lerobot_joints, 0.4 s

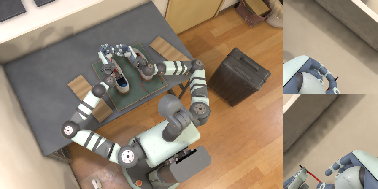R joints 76 40 106 118 -7 52 -13, 580 -7 1120, 48 86 14, 87 -49 0, 9, tips 13 24 105, 13 54 105, 5 37 62, -8 34 56. L joints 97 41 102 113 27 47 17, 595 14 1158, 49 -87 -1, -87 -49 0, 0, tips 14 -36 91, 16 -46 92, 6 -38 53, -8 -36 47. Torso joints 639. Base. Camera -30 280 2260, 27 -23 -94, -51 -86 6
{"right_j1.pos": 76.3, "right_j2.pos": 39.8, "right_j3.pos": 106.5, "right_j4.pos": 118.0, "right_j5.pos": -6.6, "right_j6.pos": 51.9, "right_j7.pos": -13.1, "right_grip.pos": 11, "right_thumb_x.pos": 12.9, "right_thumb_y.pos": 24.4, "right_thumb_z.pos": 104.5, "right_index_x.pos": 13.1, "right_index_y.pos": 54.5, "right_index_z.pos": 105.2, "right_middle_x.pos": 5.3, "right_middle_y.pos": 36.5, "right_middle_z.pos": 62.5, "right_ring_x.pos": -8.3, "right_ring_y.pos": 33.5, "right_ring_z.pos": 55.6, "left_j1.pos": 97.2, "left_j2.pos": 40.6, "left_j3.pos": 102.5, "left_j4.pos": 112.9, "left_j5.pos": 26.9, "left_j6.pos": 46.7, "left_j7.pos": 17.1, "left_grip.pos": 0, "left_thumb_x.pos": 14.5, "left_thumb_y.pos": -35.9, "left_thumb_z.pos": 90.9, "left_index_x.pos": 15.6, "left_index_y.pos": -45.9, "left_index_z.pos": 91.7, "left_middle_x.pos": 5.7, "left_middle_y.pos": -38.3, "left_middle_z.pos": 52.6, "left_ring_x.pos": -8.4, "left_ring_y.pos": -36.0, "left_ring_z.pos": 47.0, "t1.pos": 638.9, "forward.pos": 0.0, "left.pos": 0.0, "turn_left.pos": 0.0}

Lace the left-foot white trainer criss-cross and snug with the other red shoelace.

{"right_j1.pos": 76.3, "right_j2.pos": 39.8, "right_j3.pos": 106.5, "right_j4.pos": 118.0, "right_j5.pos": -6.6, "right_j6.pos": 51.9, "right_j7.pos": -13.1, "right_grip.pos": 11, "right_thumb_x.pos": 12.9, "right_thumb_y.pos": 23.7, "right_thumb_z.pos": 104.1, "right_index_x.pos": 12.8, "right_index_y.pos": 54.8, "right_index_z.pos": 105.3, "right_middle_x.pos": 5.3, "right_middle_y.pos": 36.7, "right_middle_z.pos": 62.1, "right_ring_x.pos": -8.3, "right_ring_y.pos": 33.5, "right_ring_z.pos": 55.7, "left_j1.pos": 97.1, "left_j2.pos": 40.6, "left_j3.pos": 102.5, "left_j4.pos": 112.9, "left_j5.pos": 26.9, "left_j6.pos": 46.6, "left_j7.pos": 17.1, "left_grip.pos": 0, "left_thumb_x.pos": 15.7, "left_thumb_y.pos": -43.8, "left_thumb_z.pos": 85.9, "left_index_x.pos": 16.9, "left_index_y.pos": -38.6, "left_index_z.pos": 87.8, "left_middle_x.pos": 5.7, "left_middle_y.pos": -38.3, "left_middle_z.pos": 52.5, "left_ring_x.pos": -8.4, "left_ring_y.pos": -36.1, "left_ring_z.pos": 46.9, "t1.pos": 638.9, "forward.pos": 0.0, "left.pos": 0.0, "turn_left.pos": 0.0}
